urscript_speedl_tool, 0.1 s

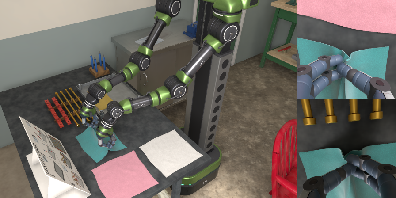R -344 1070 1144, 0 100 0, 82 0 57, 0, tips 0 6 140, 12 9 145, -12 15 145. L -227 1070 983, 0 100 0, -81 0 -59, 0, tips 0 -6 140, 12 -15 146, -12 -10 144. Base. Camera 1918, 0 61 80, 100 0 0

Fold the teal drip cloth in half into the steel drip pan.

speedl(in_tool([0.000, 0.000, 0.000, 0.00, 0.00, 0.00]), a=5) # right
rq_move(255) # right
set_thumb([0.000, 0.000, 0.000]) # right
set_index([0.000, 0.000, 0.000]) # right
set_middle([0.000, 0.000, 0.000]) # right
speedl(in_tool([0.000, 0.000, 0.000, 0.00, 0.00, 0.00]), a=5) # left
rq_move(255) # left
set_thumb([0.000, 0.000, 0.000]) # left
set_index([0.000, 0.000, 0.000]) # left
set_middle([0.000, 0.000, 0.000]) # left
set_base([0.000, 0.000, 0.00])
